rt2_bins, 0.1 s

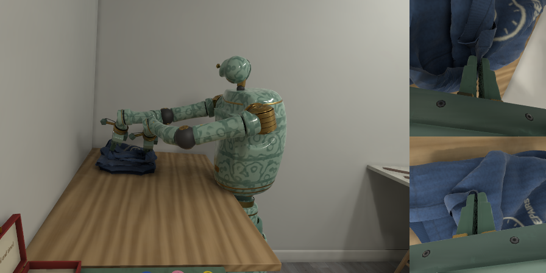R 637 -238 907, 22 -50 -84, -9 -87 49, 3. L 466 -230 901, -3 -65 -76, -8 -75 65, 5. Base. Camera 676 1373 1319, -30 -93 -19, -95 28 11

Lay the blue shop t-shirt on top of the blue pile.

0 128 128 128 129 127 128 243 128 128 128 128 128 129 239 128 128 128
